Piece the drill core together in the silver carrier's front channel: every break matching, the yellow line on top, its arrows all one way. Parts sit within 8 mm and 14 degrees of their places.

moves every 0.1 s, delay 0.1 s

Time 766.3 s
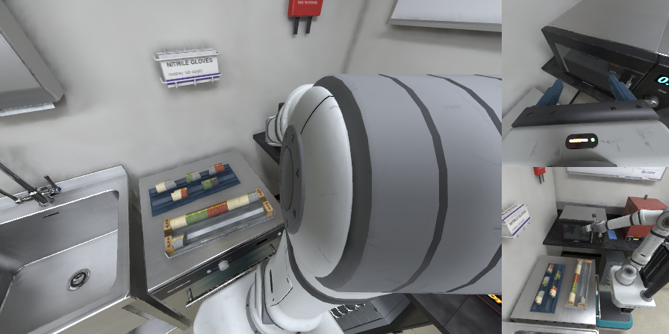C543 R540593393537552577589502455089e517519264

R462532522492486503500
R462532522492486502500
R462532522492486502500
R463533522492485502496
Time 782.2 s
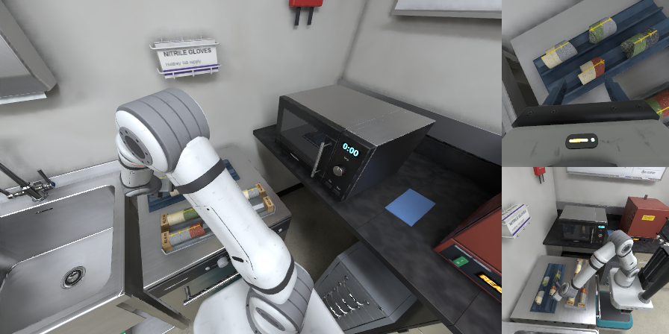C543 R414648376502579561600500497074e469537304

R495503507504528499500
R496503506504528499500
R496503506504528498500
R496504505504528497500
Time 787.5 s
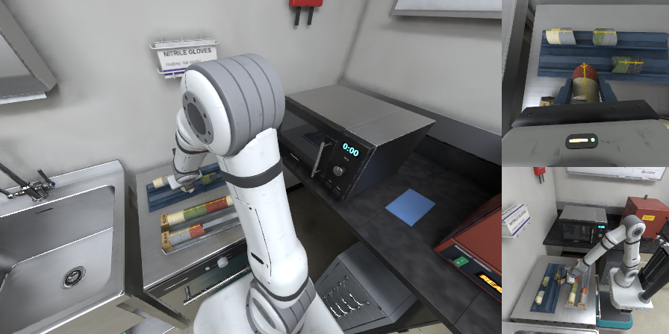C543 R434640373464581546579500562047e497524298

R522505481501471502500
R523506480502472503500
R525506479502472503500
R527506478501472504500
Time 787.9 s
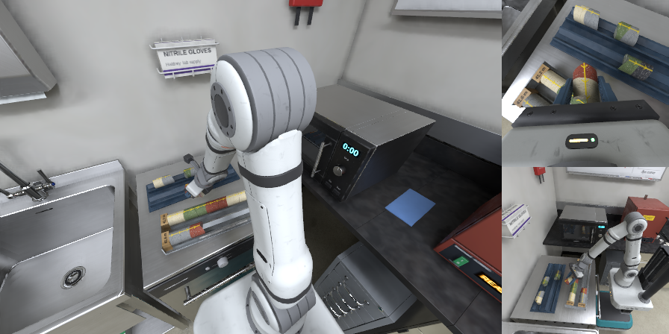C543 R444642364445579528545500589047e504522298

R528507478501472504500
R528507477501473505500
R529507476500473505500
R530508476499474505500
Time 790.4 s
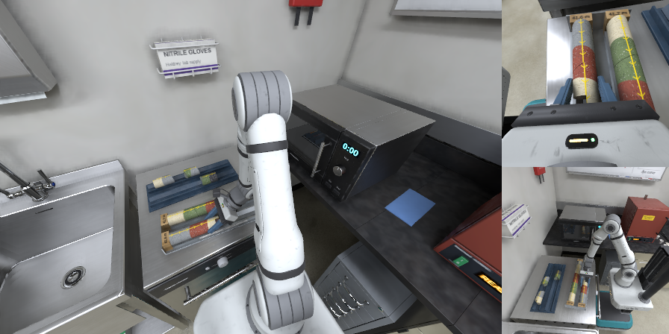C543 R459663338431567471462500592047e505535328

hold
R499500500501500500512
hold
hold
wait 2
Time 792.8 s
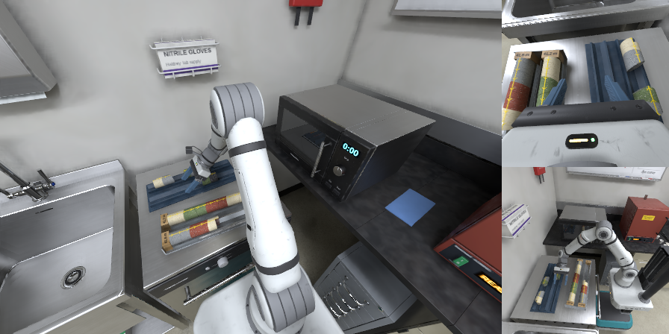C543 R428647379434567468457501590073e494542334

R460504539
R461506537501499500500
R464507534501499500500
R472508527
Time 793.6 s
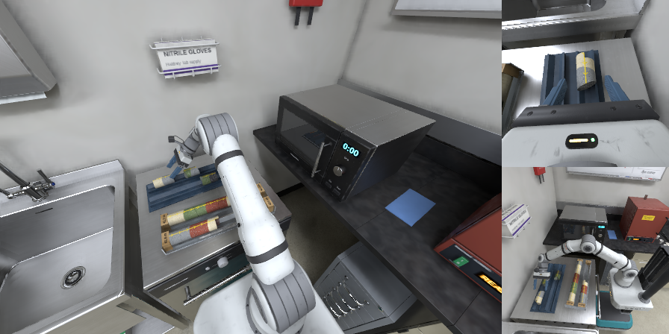C543 R404652403434568466455501589073e479566350

hold
hold
hold
hold
R496505497
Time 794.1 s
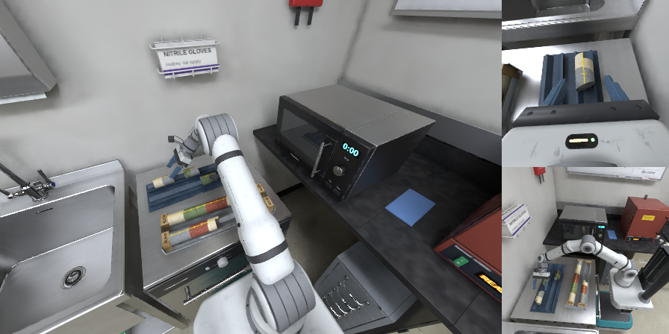C543 R404652403434568467455500589073e479566350

R491511494
R485516490
R483518489500499500500
R485516491
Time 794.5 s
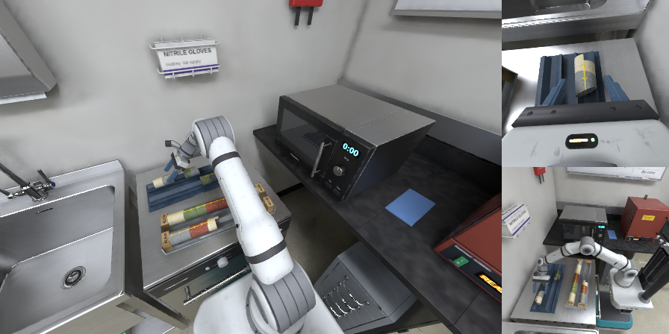C543 R399657400434568467455500589073e476568350

R488513493501500500460
R492508495501500500460
R495505497500500500460
R497502499500500500460
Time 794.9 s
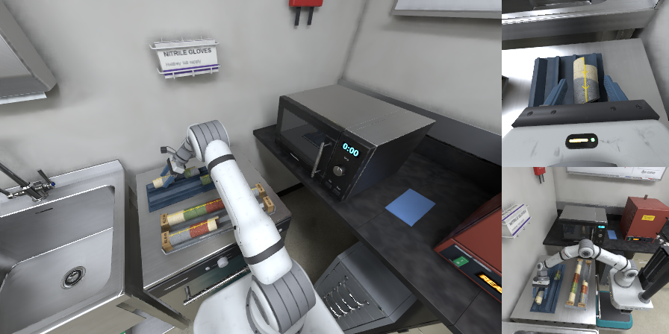C543 R395662398435568467454500589066e472571350

R499501499500500500460
R500499499500500500460
R501500499500500500490
R501500499500500500490
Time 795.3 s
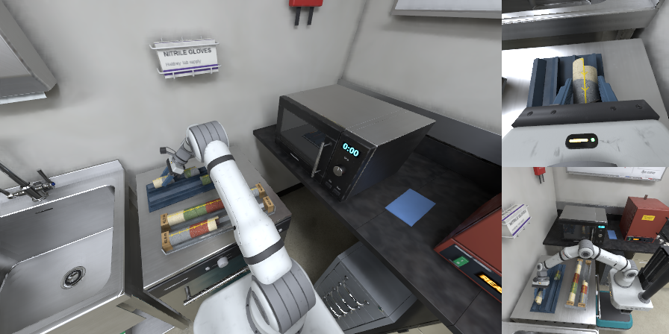C543 R394663398435568467454499589047e472571350

R501500499500500500490
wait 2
R501492499
R501483499
R503468499
R508460497499500500500
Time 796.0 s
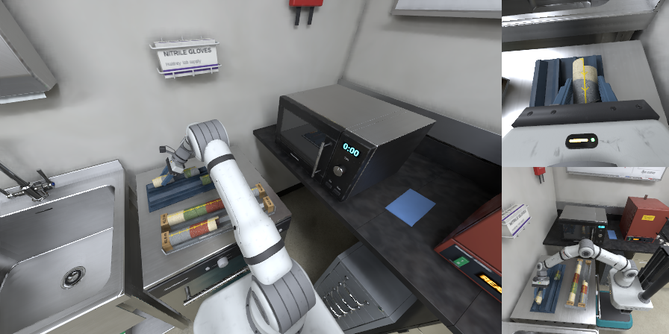C543 R394658397435568467454500589047e473567348

R520463492499501500500
R532473485
R542484481500501500500
R547494478500501500500
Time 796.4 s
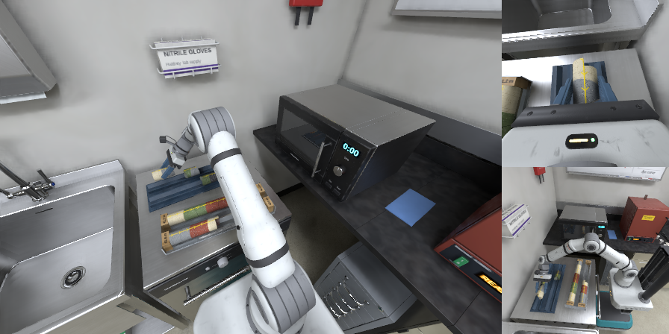C543 R402646394434568467455500590047e479557343

R548500477500501500500
R549501477
R549500477500501500500
R549500477
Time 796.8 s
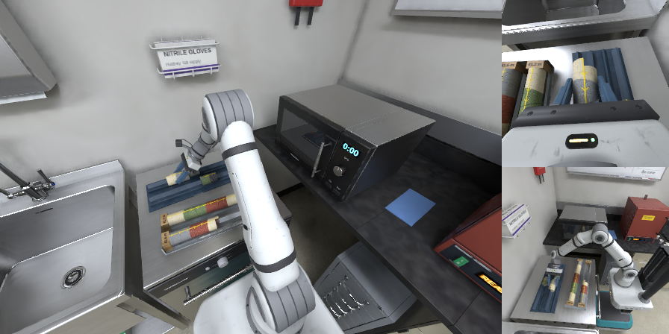C543 R425645383433568469457500590047e493543335

R549501477500501499500
R549501478
R549501477499501500500
R549500477499501500500
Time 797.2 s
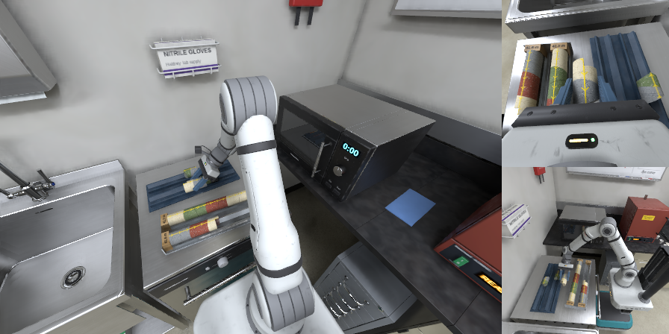C543 R443645374433568470459500591047e501537330

R549500477
R549501477500501499500
R549502477
R548503477
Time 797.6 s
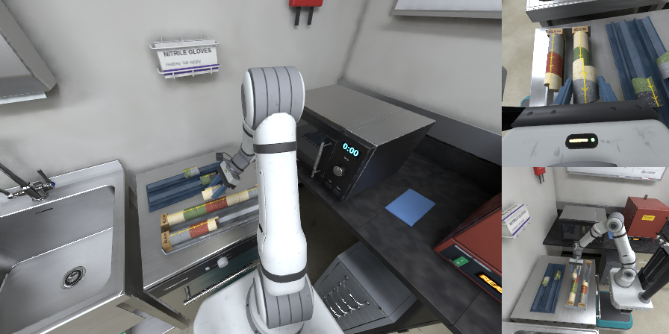C543 R464645364433568471461500592047e511532323

R546504479500501500500
R542506480
R534507484
R524506489
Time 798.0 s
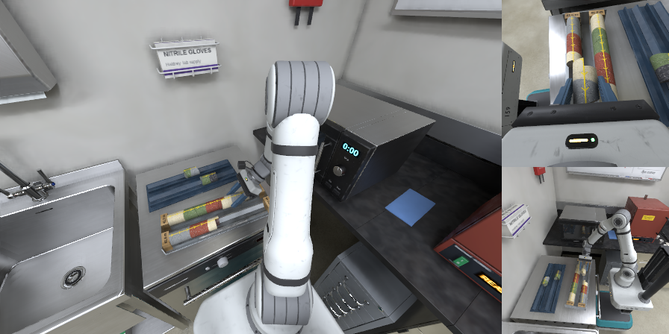C543 R483647354432568473462500593047e520529319

R514504493
R507502497
hold
hold
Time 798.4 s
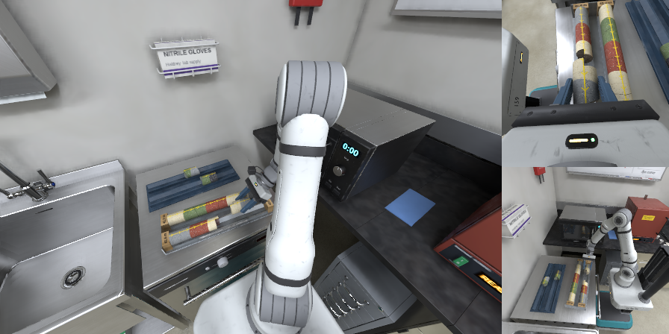C543 R490649351432568472462500593047e523529319

hold
hold
hold
R494503496
R487507492
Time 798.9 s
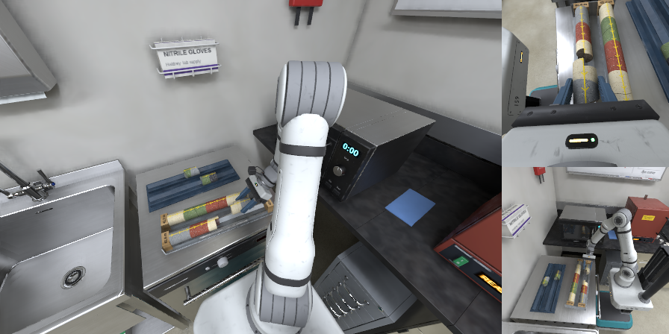C543 R490649351432568472462500592047e523529319

R481512489
R479516489
R479518490
R480518491
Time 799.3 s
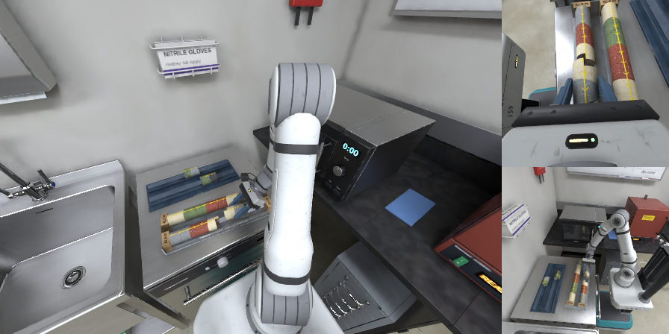C543 R481656346432568472462500592047e519532324

R484515494
R489511497
R494507499
R496505500
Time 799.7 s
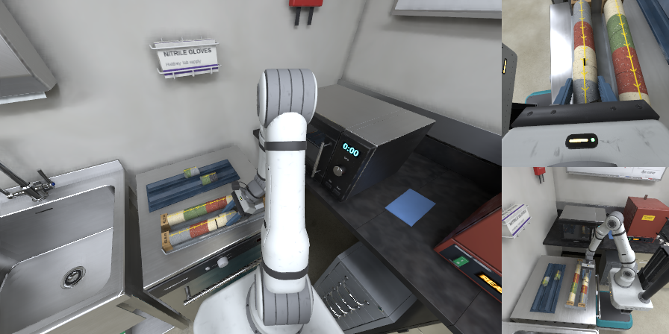C543 R475662344432568472462500592047e516534328

R498502500
R499500500
hold
hold
R500499500
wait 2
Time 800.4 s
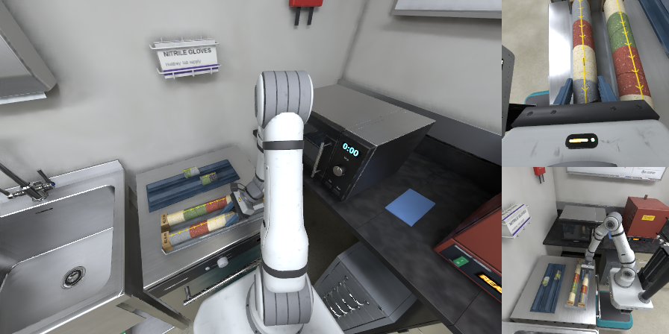C543 R474663344432568472462500592047e515535329

hold
R500500500500500500511
hold
hold
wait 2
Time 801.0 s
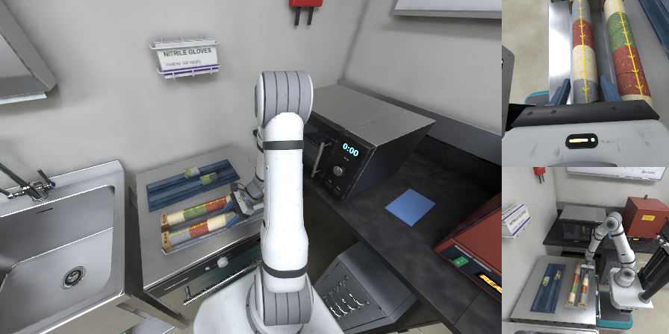C543 R474663344432568472462500592058e515535329

hold
R503494501500500500505
R507486503500500500512
R512474505
R514466508500501500504
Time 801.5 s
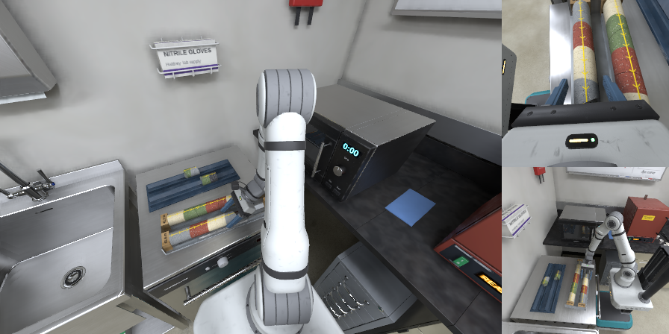C543 R476660345432568472462500592070e516533327

R502465516500508499500
R486471524501516497500
R471483531501523495500
R462494534501527494500
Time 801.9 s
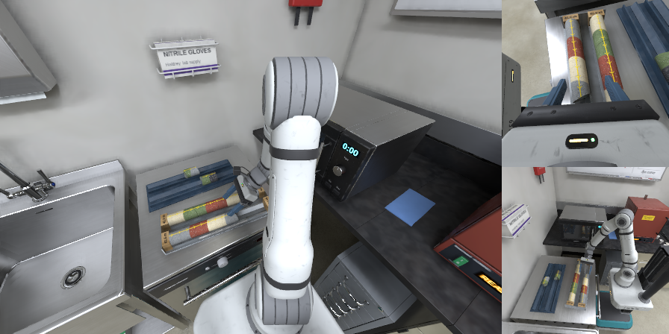C543 R475645353431571484478500597074e515525311

R459499535501528494500
R459500534500528494500
R461499533499529494500
R462500532499529495500
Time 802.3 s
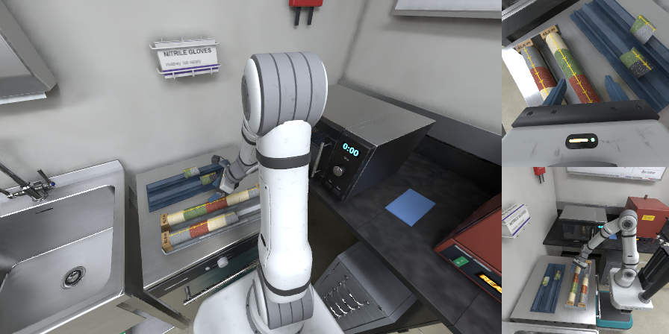C543 R460645367436577508514501599074e509525308

R465500530499529496500
R468501528499529497500
R472502526500529499500
R474502524500530500500
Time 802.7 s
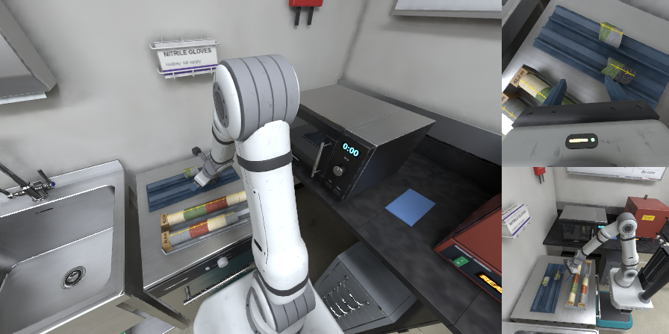C543 R443645382452581534558500581074e498527309

R476503522500530500500
R478502521501530500500
R480502519501530500500
R481502517502530501500
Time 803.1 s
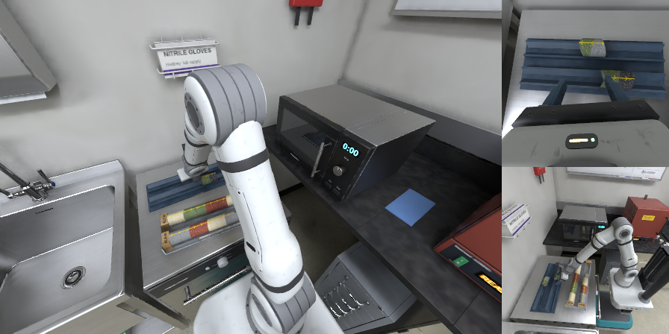C543 R434646390469581550585500552074e490530311

R483503516503529501500
R485503516504529501500
R486504514504529500500
R487504513504529500500
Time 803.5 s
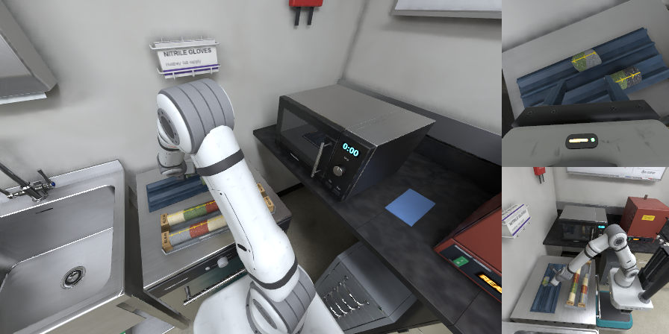C543 R427648398494579561599500510074e478536314

R488504512504528499500
R489504511504528499500
R489504510504529498500
R490504509505529498500
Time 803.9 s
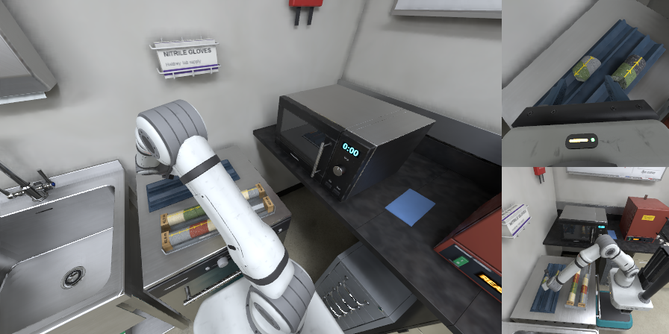C543 R422649403522575563594500467074e464547319

R490504508505528497500
R491504508504528496500
R492504507504527496500
R493504505503525496500
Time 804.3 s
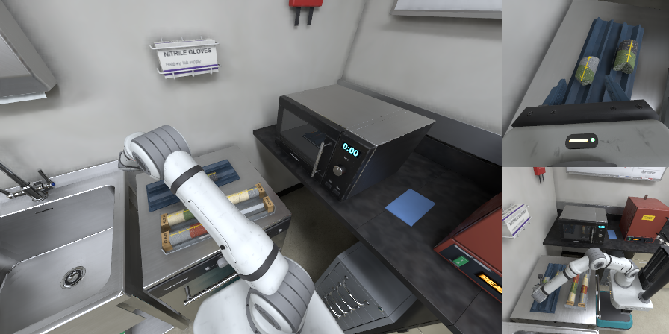C543 R417651407550569551572500430074e451564326

R495502503502520497500
R497502503502514498500
R499501502502508498500
hold
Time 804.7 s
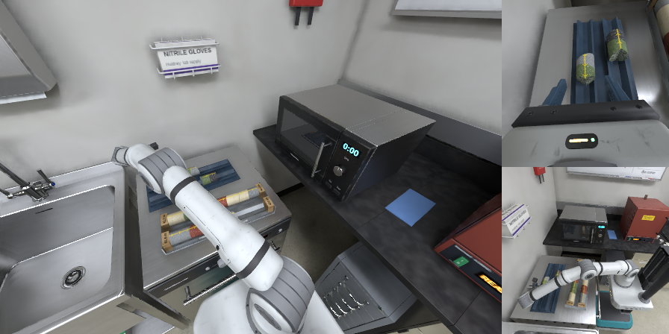C543 R415653409568565535546500411074e443585333

R500499500500501500500
hold
R500500500
hold
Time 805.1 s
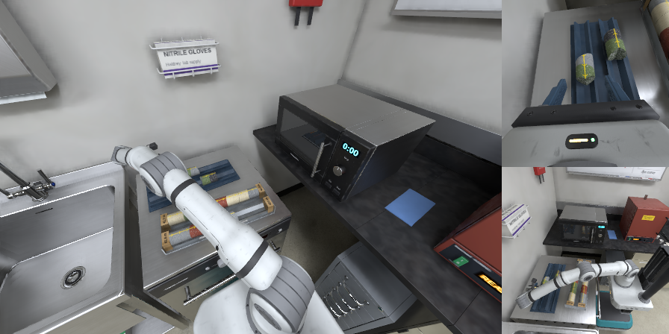C543 R415653409569564534544500410074e443586333

hold
R506504503
R512510507500499500500
R519515510
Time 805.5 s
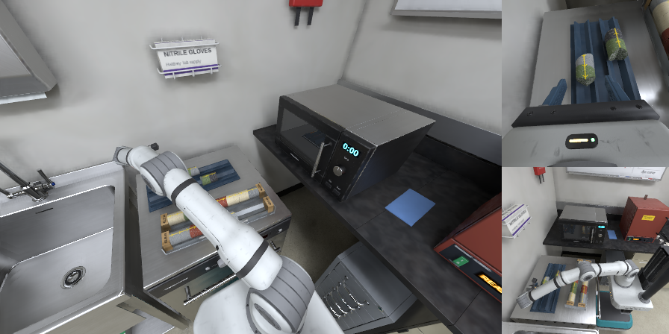C543 R416654410569564534544500410074e444585334

R521517511500499500500
R518515509
R514512507500499500460
R509508505501500500460
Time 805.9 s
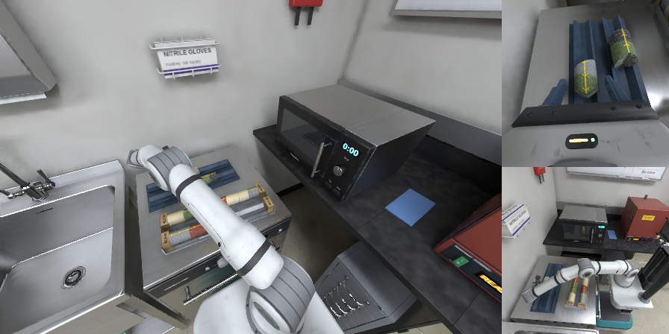C543 R425661414568564535546500411074e447584337

R506505503500500500460
R503503501500500500460
R501501500500500500460
R500500500500500500460
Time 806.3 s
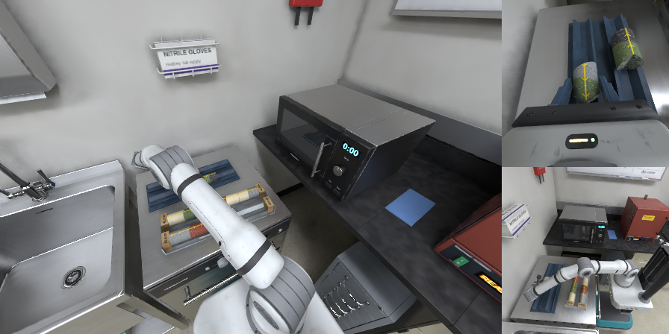C543 R426663415568564535545500411048e448584338

R500500500500500500490
R500500500500500500490
R500500500500500500490
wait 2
R500493500
R500485500500499500500
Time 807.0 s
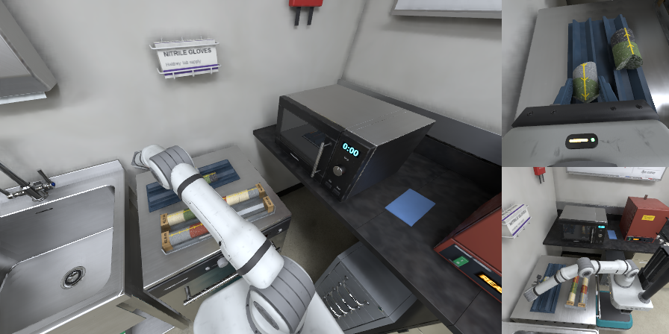C543 R427663415568564535545500411047e448584338

R501472500500497500500
R503463498500494501500
R506463497499486502500
R509470495498478503500
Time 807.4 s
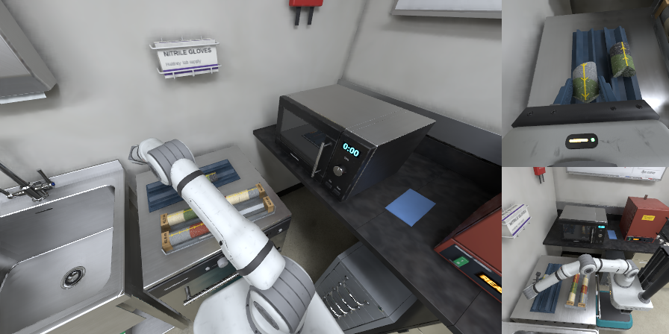C543 R427653415566565538550500413047e451575335

R510479494497474503500
R510485494496473503500
R510490493496473503500
R510492492496473503500
